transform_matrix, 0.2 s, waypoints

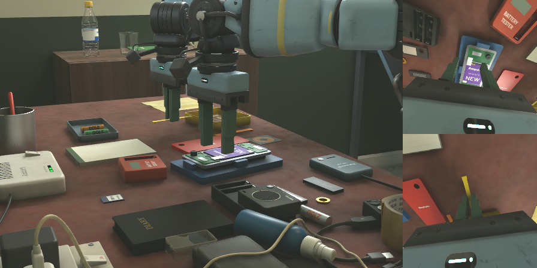R 572 -245 39, 0 0 -100, 18 -98 0, 7. L 598 48 57, 0 1 -100, 19 -98 -1, 50. Camera 954 828 300, -37 -89 -26, -92 39 0
right matrix: 0.984 0.180 0.002 0.572 0.180 -0.984 -0.002 -0.245 0.002 0.002 -1.000 0.039; gripper: 0.007
left matrix: 0.981 0.194 0.000 0.598 0.194 -0.981 0.008 0.048 0.002 -0.007 -1.000 0.057; gripper: 0.050

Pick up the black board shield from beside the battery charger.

right matrix: 0.982 0.188 0.007 0.572 0.188 -0.982 0.001 -0.197 0.007 0.000 -1.000 0.054; gripper: 0.000
left matrix: 0.981 0.193 0.007 0.588 0.193 -0.981 0.006 0.079 0.008 -0.005 -1.000 0.062; gripper: 0.077
